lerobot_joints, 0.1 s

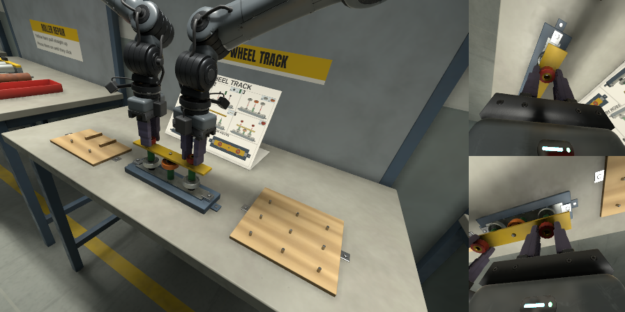R joints 69 25 -117 111 -62 -30 2, 291 -105 970, 0 0 -100, -16 -99 0, 30. L joints 66 16 -112 103 -67 -28 95, 302 45 967, 0 -1 -100, 98 18 0, 30. Torso joints 658. Base. Camera -109 -365 1255, 82 30 -49, 41 -90 14
{"right_j1.pos": 69.5, "right_j2.pos": 25.0, "right_j3.pos": -116.6, "right_j4.pos": 110.6, "right_j5.pos": -62.2, "right_j6.pos": -29.6, "right_j7.pos": 1.7, "right_grip.pos": 32, "left_j1.pos": 66.4, "left_j2.pos": 16.1, "left_j3.pos": -111.5, "left_j4.pos": 102.8, "left_j5.pos": -66.5, "left_j6.pos": -28.4, "left_j7.pos": 95.4, "left_grip.pos": 32, "t1.pos": 658.3, "forward.pos": 0.0, "left.pos": 0.0, "turn_left.pos": 0.0}

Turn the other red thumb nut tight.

{"right_j1.pos": 65.9, "right_j2.pos": 26.5, "right_j3.pos": -112.0, "right_j4.pos": 110.2, "right_j5.pos": -65.5, "right_j6.pos": -31.4, "right_j7.pos": 27.5, "right_grip.pos": 1, "left_j1.pos": 68.8, "left_j2.pos": 14.8, "left_j3.pos": -114.6, "left_j4.pos": 102.9, "left_j5.pos": -64.7, "left_j6.pos": -26.5, "left_j7.pos": 69.5, "left_grip.pos": 1, "t1.pos": 658.4, "forward.pos": 0.1, "left.pos": 0.0, "turn_left.pos": 0.0}
